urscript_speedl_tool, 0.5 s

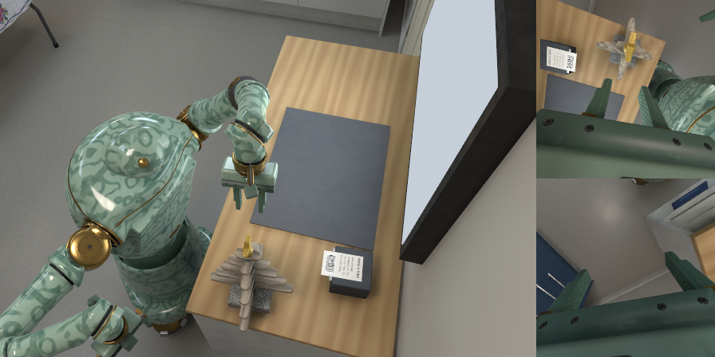R -360 1118 242, 0 100 0, 57 0 82, 110. L -50 834 476, -3 98 -20, -99 0 17, 40. Base. Camera 1239, -1 84 55, 100 1 0

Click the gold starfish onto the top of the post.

halt
